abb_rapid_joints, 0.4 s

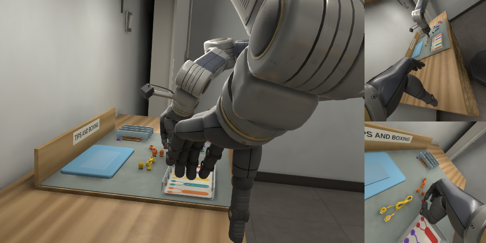R joints 15 81 -102 89 56 -109 141, 482 -118 45, 3 -2 -100, 41 -91 3, 0, tips 18 35 106, 19 55 108, 7 44 71, -10 41 62, -21 39 57. L joints 16 107 113 90 -95 -115 -165, 349 393 145, 8 -18 -98, -40 89 -20, 96, tips 15 12 123, 21 -106 124, 4 -106 125, -13 -107 122, -28 -104 102. Torso joints 509. Base. Camera 358 780 313, 10 -97 -21, -99 -11 8
T_ROB_R: MoveAbsJ [15.1,81.1,-101.6,89.3,56.2,-108.7,140.7], vmax, fine, tool0;
T_ROB_R: g_MoveTo 0.0;
T_ROB_R: Set_thumb [17.6,34.8,105.9];
T_ROB_R: Set_index [18.6,55.4,108.0];
T_ROB_R: Set_middle [6.7,43.6,70.5];
T_ROB_R: Set_ring [-9.6,41.2,62.2];
T_ROB_R: Set_little [-21.3,39.3,56.6];
T_ROB_L: MoveAbsJ [15.5,106.9,112.7,90.4,-95.4,-115.4,-164.5], vmax, fine, tool0;
T_ROB_L: g_MoveTo 96.0;
T_ROB_L: Set_thumb [15.1,12.0,123.1];
T_ROB_L: Set_index [21.1,-105.7,124.2];
T_ROB_L: Set_middle [4.0,-106.2,125.3];
T_ROB_L: Set_ring [-12.5,-106.9,121.5];
T_ROB_L: Set_little [-28.1,-104.4,102.2];
Set_torso [508.7];
Set_base [0.0,0.0,0.0];

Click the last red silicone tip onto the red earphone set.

T_ROB_R: MoveAbsJ [37.9,88.2,-111.0,109.8,53.8,-98.6,136.8], vmax, fine, tool0;
T_ROB_R: g_MoveTo 0.3;
T_ROB_R: Set_thumb [17.6,36.2,105.1];
T_ROB_R: Set_index [18.6,53.6,107.0];
T_ROB_R: Set_middle [6.6,43.7,70.5];
T_ROB_R: Set_ring [-9.6,41.3,62.0];
T_ROB_R: Set_little [-20.6,39.3,57.4];
T_ROB_L: MoveAbsJ [15.5,107.0,112.5,90.5,-95.5,-115.4,-164.4], vmax, fine, tool0;
Set_torso [507.2];
